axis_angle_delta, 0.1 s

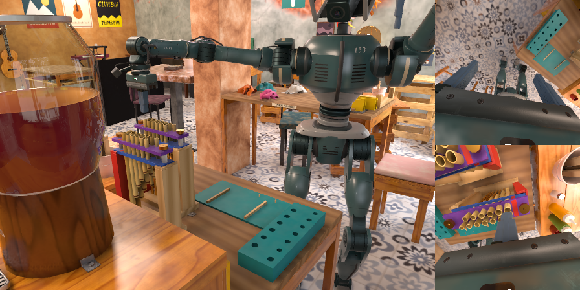R 437 -645 355, 0 0 -100, -40 -92 0, 0. L 492 162 613, 0 0 -100, 0 -100 0, 110. Base. Camera 1423 -70 615, -90 -28 -34, -29 96 -2

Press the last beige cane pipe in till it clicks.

right position: 0.0 0.0 0.2; gripper: 0.2
left position: 0.0 0.0 0.0
base: 0.0 0.0 0.0
